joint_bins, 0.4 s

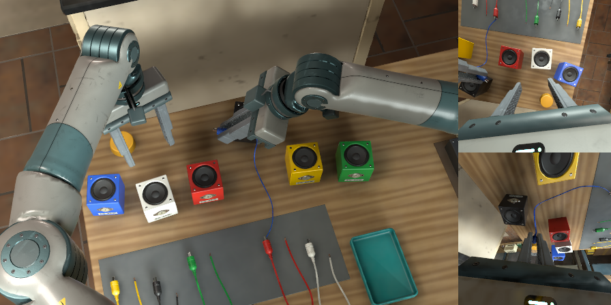R joints 75 10 -78 78 73 -62 2, 716 148 95, 24 51 -82, -90 43 1, 13. L joints 86 33 -88 63 -86 95 -133, 720 296 98, -16 -6 -99, -30 96 -1, 72. Torso joints 735. Camera 190 253 1110, 43 -9 -90, -24 -97 -2

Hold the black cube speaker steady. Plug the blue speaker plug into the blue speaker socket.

127 125 128 128 124 129 134 0 129 148 124 138 118 131 48 143 128
